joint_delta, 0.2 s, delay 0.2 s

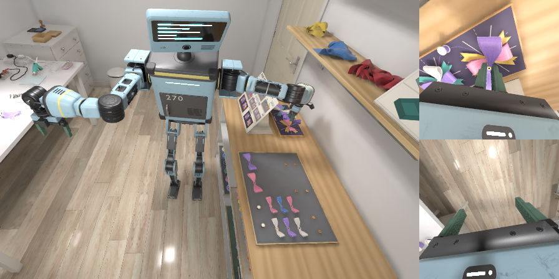R joints 108 -2 85 98 91 95 84, 376 -580 227, 0 0 -100, 0 100 0, 110. L joints 117 69 107 83 -96 -67 87, -94 739 93, 0 0 -100, 84 -55 0, 11. Torso joints 460. Base. Camera 1105 131 969, -72 3 -69, -4 100 8

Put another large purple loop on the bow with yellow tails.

L497513524488492520507489 B500500500
